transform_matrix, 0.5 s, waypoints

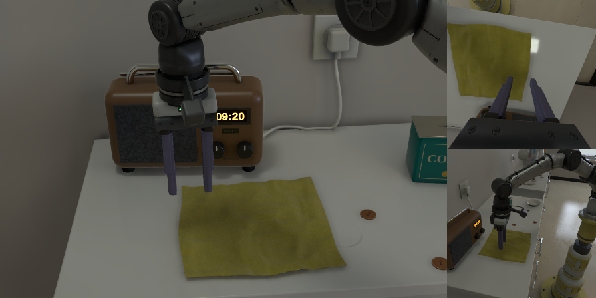R 598 43 883, -1 0 -100, 57 82 0, 38. Camera 49 441 1333, 66 -56 -50, -65 -76 -2
matrix: -0.821 0.571 -0.006 0.598 0.571 0.821 -0.001 0.043 0.004 -0.004 -1.000 0.883; gripper: 0.038

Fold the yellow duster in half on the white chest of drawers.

matrix: -0.808 0.590 -0.001 0.599 0.590 0.808 0.000 0.043 0.001 0.000 -1.000 0.874; gripper: 0.035
